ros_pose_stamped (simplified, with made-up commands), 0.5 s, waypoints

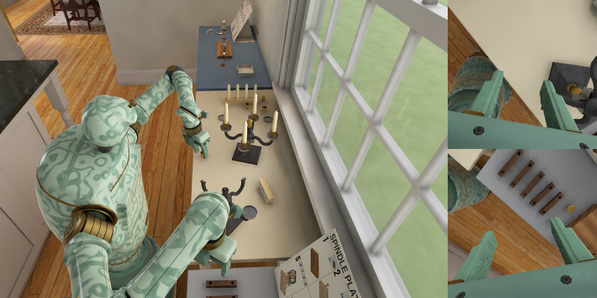R 415 -342 338, 0 0 -100, 83 -56 0, 69. L 382 193 213, 18 0 -98, 68 -72 12, 47. Base. Camera 426 -672 1023, 4 74 -68, 100 -5 0
right_pose: {position: {x: 0.4145, y: -0.3416, z: 0.3381}, orientation: {x: -0.882, y: -0.471, z: 0.002, w: 0.001}}
right_gripper: {position: 0.0686}
left_pose: {position: {x: 0.3823, y: 0.1927, z: 0.2126}, orientation: {x: 0.925, y: 0.370, z: 0.084, w: 0.031}}
left_gripper: {position: 0.0474}
base: {forward: 0.0000, left: 0.0000, turn_left: 0.000}

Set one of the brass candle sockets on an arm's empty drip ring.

right_pose: {position: {x: 0.4143, y: -0.3416, z: 0.3381}, orientation: {x: -0.882, y: -0.471, z: 0.002, w: 0.001}}
left_pose: {position: {x: 0.3827, y: 0.3395, z: 0.1843}, orientation: {x: 0.811, y: 0.584, z: 0.023, w: 0.012}}
base: {forward: 0.0000, left: -0.0001, turn_left: 0.000}
